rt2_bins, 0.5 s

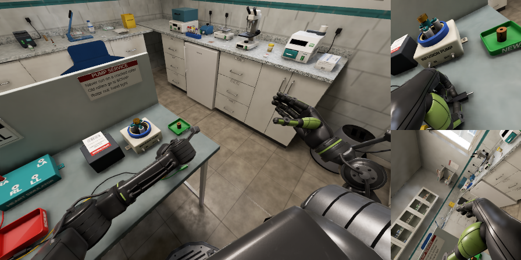R 296 -388 306, 73 66 18, 66 -75 3, 96, tips 15 -12 123, 21 106 124, 4 106 125, -13 107 122, -28 104 102. L 472 -104 -2, 10 -16 -98, -84 -55 0, 2, tips 18 -33 107, 18 -56 108, 7 -44 66, -10 -40 58, -21 -40 53. Base. Camera 93 -37 556, 64 -30 -71, -42 -91 0

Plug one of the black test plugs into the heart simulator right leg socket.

0 129 128 128 128 128 128 0 128 128 128 128 128 128 128 128 128 128 128 128 128 128 128 129 163 187 151 113 88 255 128 133 130 127 123 131 128 128 127 128 127 127 128 127 127 128 128 128
